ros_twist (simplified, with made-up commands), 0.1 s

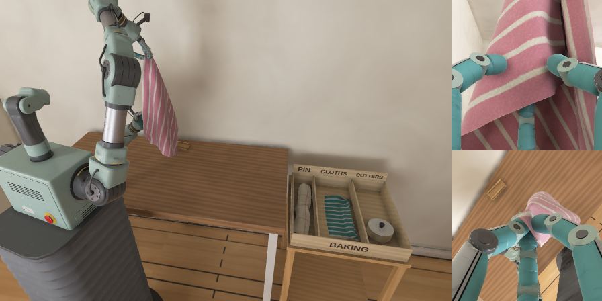R 473 -138 1579, 55 -15 -82, -82 -29 -49, 0, tips 0 -4 148, 10 8 148, -5 5 148. L 508 -102 1322, 0 -77 64, -87 32 38, 45, tips 0 31 147, 26 -15 147, -27 -16 146. Base. Camera -457 -853 1880, 77 32 -55, 38 -93 -2

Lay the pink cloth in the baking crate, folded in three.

right_twist: {linear: {x: 0.000, y: 0.000, z: 0.000}, angular: {x: 0.00, y: 0.00, z: 0.00}}
right_gripper: {position: 0.016}
right_thumb: {thumb_x: 0.000, thumb_y: 0.000, thumb_z: 0.000}
right_index: {index_x: 0.000, index_y: 0.000, index_z: 0.000}
right_middle: {middle_x: 0.000, middle_y: 0.000, middle_z: 0.000}
left_twist: {linear: {x: 0.000, y: 0.000, z: 0.000}, angular: {x: 0.00, y: 0.00, z: 0.00}}
left_gripper: {position: 0.035}
left_thumb: {thumb_x: 0.000, thumb_y: 0.000, thumb_z: 0.000}
left_index: {index_x: 0.000, index_y: 0.000, index_z: 0.000}
left_middle: {middle_x: 0.000, middle_y: 0.000, middle_z: 0.000}
cmd_vel: {linear: {x: 0.000, y: 0.000}, angular: {z: 0.00}}
